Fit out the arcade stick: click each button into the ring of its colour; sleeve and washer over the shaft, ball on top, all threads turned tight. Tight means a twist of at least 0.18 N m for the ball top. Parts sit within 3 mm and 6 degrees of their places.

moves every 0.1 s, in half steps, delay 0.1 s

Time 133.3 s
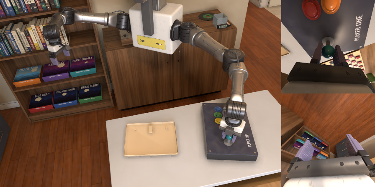C542 R364697560501600498457498410094e362664641 L580739431500600500568500426033e599688510

L500502500500624500500
L500502500500628500500
L500502500500628500500
L499502498498626501500
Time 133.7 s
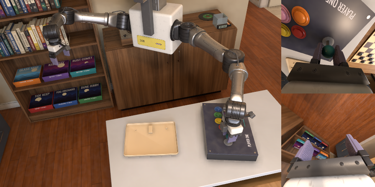C542 R364697560501600498457498410094e362664641 L580739431500600500496500400033e599689510

L499502498498626501500
L501502497500628500500e499496498
L501502497500628500500
L501502497498628501500
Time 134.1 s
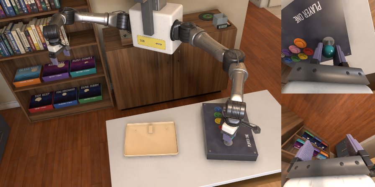C542 R364697560501600498457499410094e362665641 L580739431500600500413500450033e599689510

L498502496498628501500
L498502496500628500500
L498502496500628500500
L498502496501628502500
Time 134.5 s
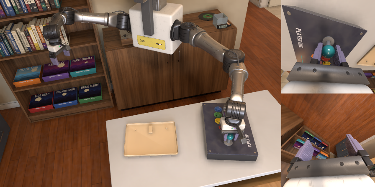C542 R364697560501600498457499410094e362665641 L580739431500600500404500526033e599689510

L498502496501628502500
L496502497499628503500
Re500500500 L496502497499628503500e497496499
L496502497501628502500
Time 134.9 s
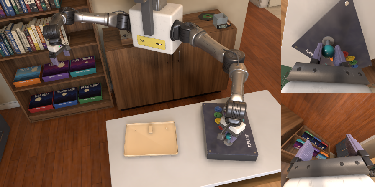C542 R364697560501600498457498410094e362665641 L580739431500600500461500592033e600689510

L496502497501628502500
L495502498501628502500
L495502498500626500500
L496502500500626500500
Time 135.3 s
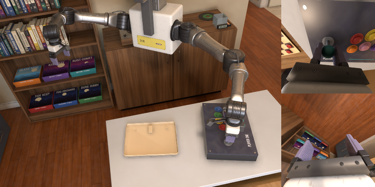C542 R364697560501600498457498410094e362665641 L580739431500600500548500588033e599689510

L496502500500628500500
L496502500500628500500
L496502500500628500500
L496502500500608500500
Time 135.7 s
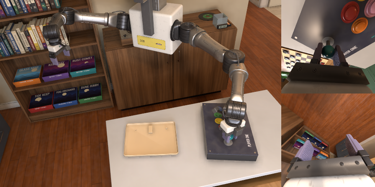C542 R364697560501600498457498410094e362665641 L580739431500600500598500517033e599690510

L498502501500564500500
hold
L498502501
hold
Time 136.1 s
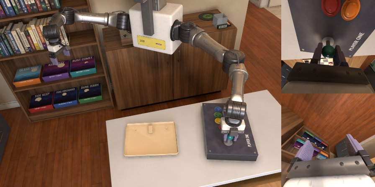C542 R364697560501600498457498410094e362665641 L580739431500600500599500489033e599690510

L498502501500500500510
L498502501500500500508
hold
hold
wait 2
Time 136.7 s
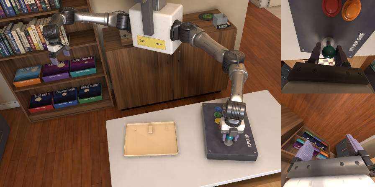C542 R364697560501600498457498410094e362665641 L580739431500600500599500489041e599690510

Re500500500 L500498500500482500500e497492499
L500500500500436500500
L500500500500394500500
L500500500500374500500
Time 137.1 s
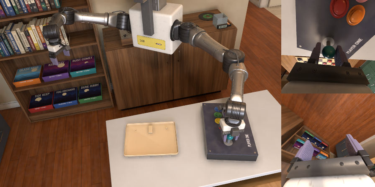C542 R364697560501600498457498410094e362665641 L580739431500600500596500529041e599689510

L500500500500372500500
L500500500500372500500
L500500500500374500500
L500500500500374500500
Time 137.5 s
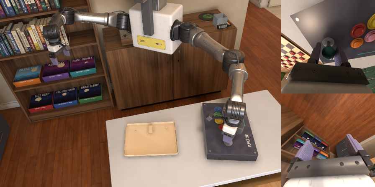C542 R364697560501600498457498410094e362665641 L580739431500600500537500593041e599690510

L500500500500372500500e500496500
L500500500500372500500
L500500500500372500500
L500502500500372500500
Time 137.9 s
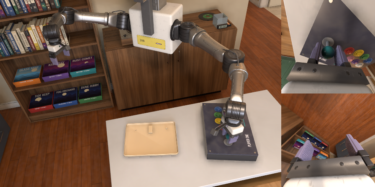C542 R364697560501600498457498410094e362664641 L580739431500600500450500587041e599689510

L500500500500372500500
L500498500500374500500
Re501500502 L500500500500374500500e500494500
L500500500500374500500
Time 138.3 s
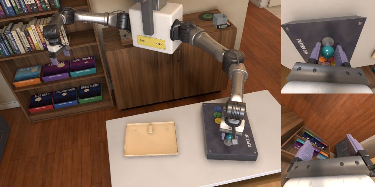C542 R364697560501600498457498410094e362664641 L580739431500600500401500515041e599689510

L502500499500372500500
L500498500500372500500
L500500500500372500500
L500500500500372500500
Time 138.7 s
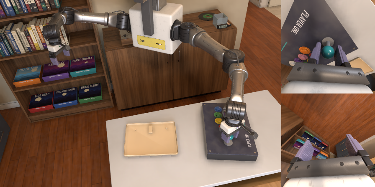C542 R364697560501600498457498410094e362664641 L580739431500600500427500432041e599689510

L500500500500372500500
L500500500500374500500
Re500502500 L500500500500374500500e497494499
L500502500502372499500
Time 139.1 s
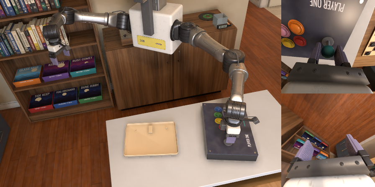C542 R364697560501600498457498410094e362664641 L580739431500600500507500400041e599689510

L500500500500372500500
L500500500500372500500
L500500500500392500482
L500500500500438500500
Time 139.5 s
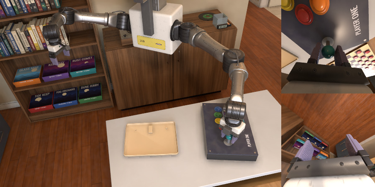C542 R364697560501600498457498410094e362664641 L580739431500600500580500441041e599689510

L500500500500478500500
hold
hold
hold
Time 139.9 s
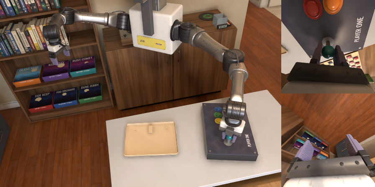C542 R364697560501600498457498410094e362664641 L580739431500600500586500449033e599689510

L498500501500520500500
L498500501500566500500
L500500500500606500500
L500500500500624500500
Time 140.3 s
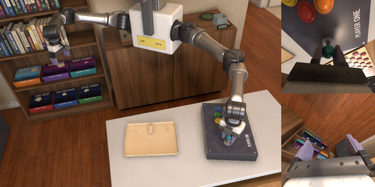C542 R364697560501600498457498410094e362664641 L580739431500600500559500419033e599689510

L500500500500626500500
Re500500500 L500500500500628500500e499494498
L499500498500628500500
L499500498500628500500
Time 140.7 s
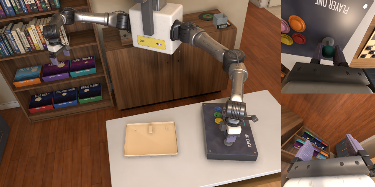C542 R364697560501600498457498410094e362664641 L580739431500600500474500404033e599688510

L501500497500628500500
L501500497500626500500
L501500497500626500500
L498500496500628500500
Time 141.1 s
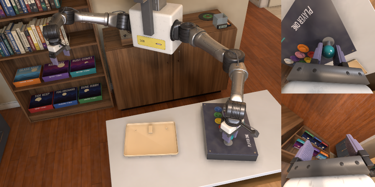C542 R364697560501600498457498410094e362664641 L580739431500600500408500460033e600689510

L498500496500628500500
L498500496500628500500
L498500496500628500500
L498500496500628500500e497496499
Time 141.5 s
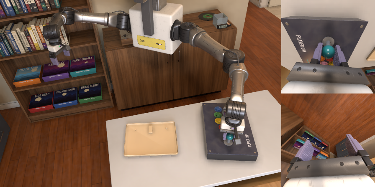C542 R364697560501600498457499410094e362664641 L580739431500600500412500547033e600690510

L496500497500628500500
L496500497500628500500
L496500497500628500500
L496500497500628500500
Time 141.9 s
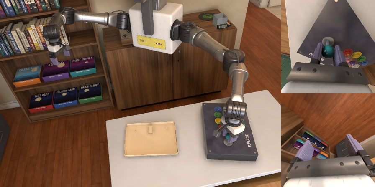C542 R364697560501600498457498410094e362664641 L580739431500600500483500598033e599689510

L495500498500628500500
L495500498500628500500
L496500500501628502500
L496500500501626502500
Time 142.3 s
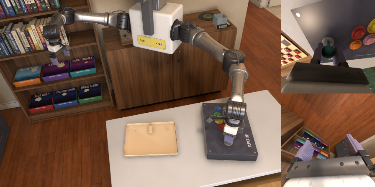C542 R364697560501600498457498410094e362664641 L580739431500600500566500575033e599690510

L496500500500626500500e500496500
L496500500500628500500
L496500500500610500500
L498500501500564500500
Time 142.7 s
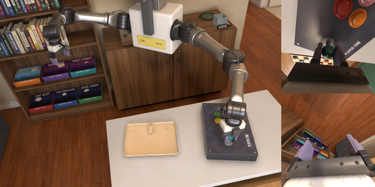C542 R364697560501600498457498410094e362664641 L580739431500600500600500499033e599689510

L498500501
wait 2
L498500501500500500510
L498500501500500500508
hold
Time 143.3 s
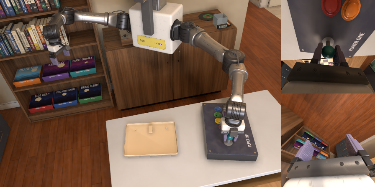C542 R364697560501600498457498410094e362664641 L580739431500600500599500489033e599690510

hold
hold
hold
L500500500500482500500
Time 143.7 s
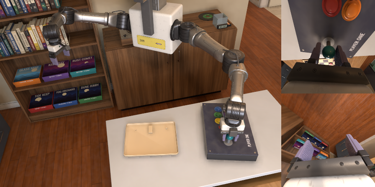C542 R364697560501600498457498410094e362664641 L580739431500600500599500489041e599689510

L500500500500436500500
L500500500500394500500
L500500500500374500500
L500500500500372500500
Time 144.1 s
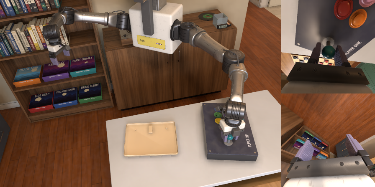C542 R364697560501600498457498410094e362664641 L580739431500600500587500549041e599690510

L500500500500372500500e500494500
L500500500500374500500
L500500500500374500500
L500502500500372500500
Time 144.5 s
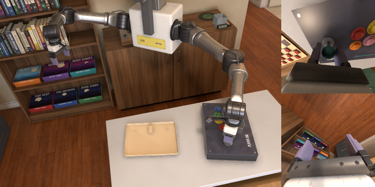C542 R364697560501600498457498410094e362664641 L580739431500600500527500596041e599689510

L500500500500372500500
L500500500500372500500
L500500500500372500500
L500500500500374500500
